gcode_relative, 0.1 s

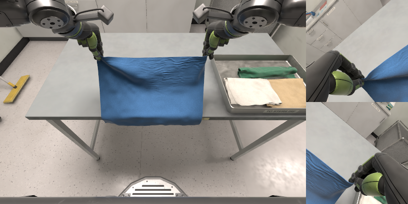R 503 -181 1017, 1 1 -100, 100 0 1, 0, tips 15 56 119, 24 47 125, 5 38 120, -10 43 56, -22 42 51. L 504 182 1014, 0 0 -100, -100 1 0, 0, tips 17 -43 124, 22 -51 126, 6 -45 124, -10 -43 56, -22 -42 51. Base. Head 0 55. Camera 95 0 1330, 57 0 -82, 0 -100 0

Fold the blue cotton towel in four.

T1 G91 G1 X11.8 Y0.1 Z-3.3
T2 G91 G1 X11.7 Y-0.1 Z-3.1
